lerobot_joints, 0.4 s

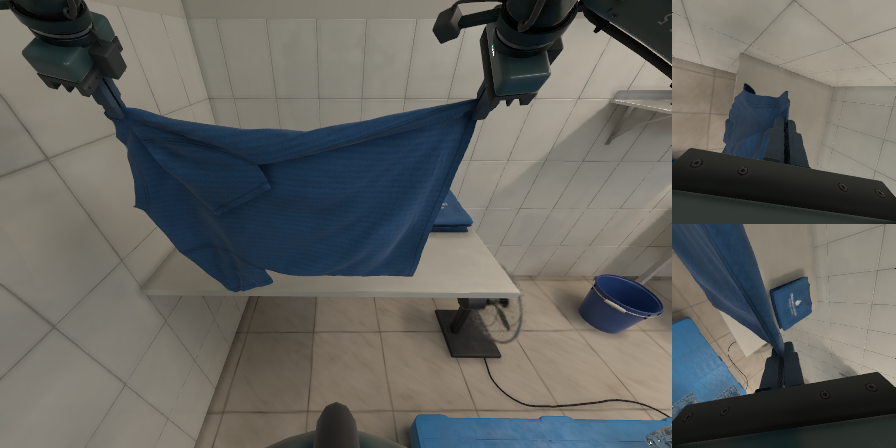R joints 112 42 -73 96 -110 104 -37, 543 -234 1323, 64 -18 -75, 76 -3 65, 4. L joints 128 48 -100 78 -98 95 -64, 567 379 1320, 48 28 -83, 87 -5 49, 3. Torso joints 458. Base. Head 0 36. Camera 117 0 1402, 81 0 -59, 0 -100 0
{"right_j1.pos": 111.7, "right_j2.pos": 41.5, "right_j3.pos": -72.7, "right_j4.pos": 96.4, "right_j5.pos": -110.1, "right_j6.pos": 104.1, "right_j7.pos": -37.4, "right_grip.pos": 3, "left_j1.pos": 128.3, "left_j2.pos": 48.3, "left_j3.pos": -100.3, "left_j4.pos": 77.8, "left_j5.pos": -98.2, "left_j6.pos": 95.2, "left_j7.pos": -64.4, "left_grip.pos": 3, "t1.pos": 458.4, "forward.pos": 0.0, "left.pos": 0.0, "turn_left.pos": 0.0, "pan.pos": 0.1, "tilt.pos": 36.0}

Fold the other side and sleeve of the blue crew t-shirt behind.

{"right_j1.pos": 110.6, "right_j2.pos": 42.7, "right_j3.pos": -72.6, "right_j4.pos": 96.4, "right_j5.pos": -108.8, "right_j6.pos": 104.1, "right_j7.pos": -38.7, "right_grip.pos": 2, "left_j1.pos": 127.3, "left_j2.pos": 49.3, "left_j3.pos": -100.3, "left_j4.pos": 78.0, "left_j5.pos": -97.7, "left_j6.pos": 94.7, "left_j7.pos": -65.3, "left_grip.pos": 1, "t1.pos": 458.5, "forward.pos": 0.0, "left.pos": 0.0, "turn_left.pos": 0.0, "pan.pos": 0.2, "tilt.pos": 36.1}
